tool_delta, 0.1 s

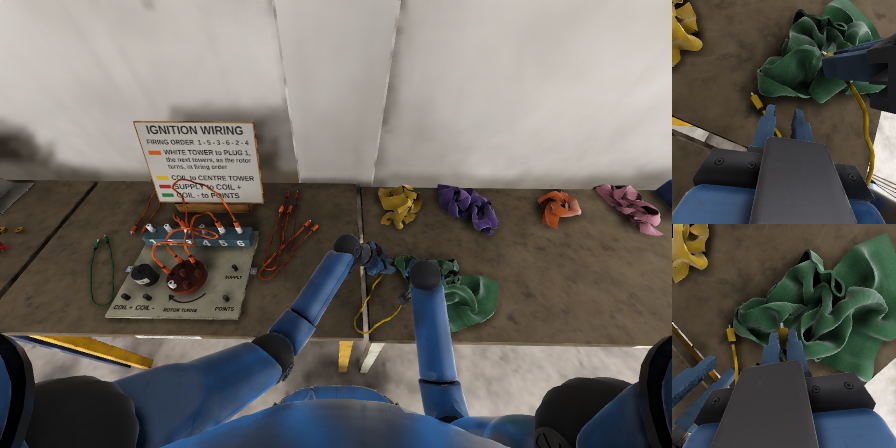R 280 744 374, 31 85 43, 82 0 -58, 13. L 176 755 414, 65 74 16, 24 0 -97, 26. Base. Head 0 52. Camera 815, 0 79 62, 100 0 0

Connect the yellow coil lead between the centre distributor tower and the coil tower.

R500505500505498491487 L510490501507494488500 B500500500
